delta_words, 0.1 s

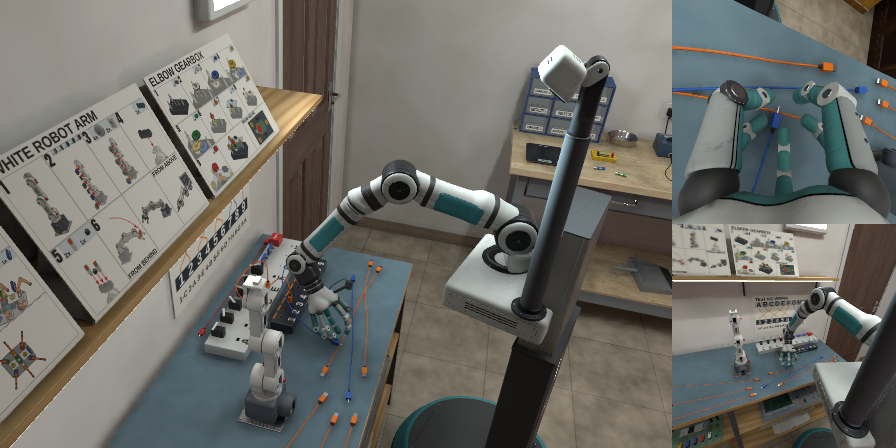R 70 1237 1351, 51 77 -38, -75 19 -63, 46, tips 0 -31 146, 29 -10 147, 18 25 146, -18 25 146, -29 -10 146. Base. Camera 1289, 3 53 85, 100 -5 0

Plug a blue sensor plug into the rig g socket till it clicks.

R left 1 down 1 tipaway 0 open 1t500500500i500500500m500500500r500500500l500500500 B500500500
